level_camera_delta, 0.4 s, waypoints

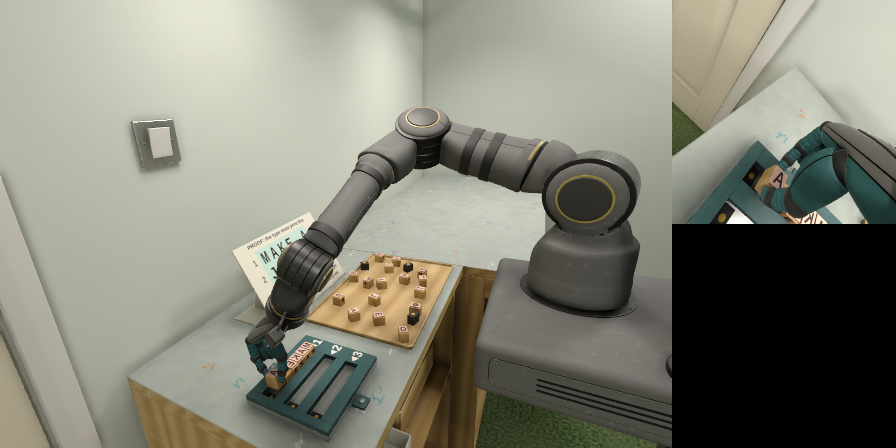R -132 405 467, 11 99 -8, -85 14 51, 11, tips 13 23 104, 13 54 105, 5 38 53. Base. Camera 452, -2 31 95, 100 7 0

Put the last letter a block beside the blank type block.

R500507502501500502489t501510497i501490497m500500501 B500500500
